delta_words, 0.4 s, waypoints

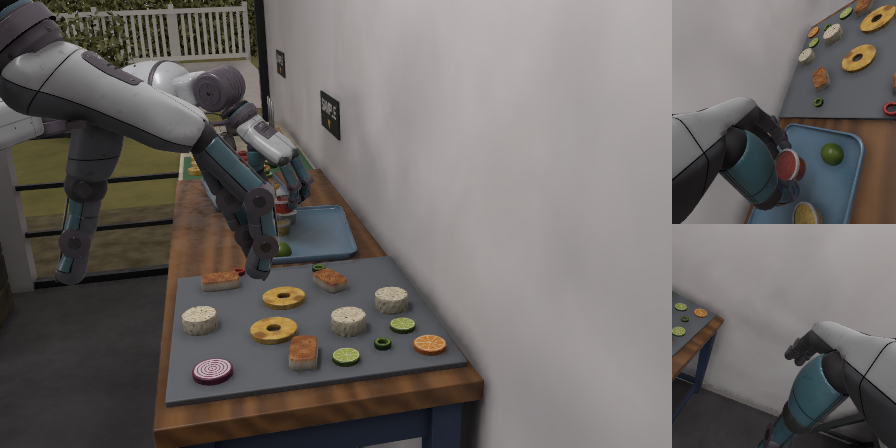R -140 184 466, 1 100 1, 100 -1 9, 119, tips 21 -14 152, 30 130 154, 6 130 155. L -124 380 1281, 13 97 22, -84 0 54, 43, tips 22 -26 153, 34 -90 154, 9 -88 155. Camera 496, -1 33 94, 100 3 0

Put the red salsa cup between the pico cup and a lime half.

R right 1 tipaway 0t500500500i500500500m500500500 L left 12 down 53 away 10 ccw 2 close 15t500496500i500502500m500503499
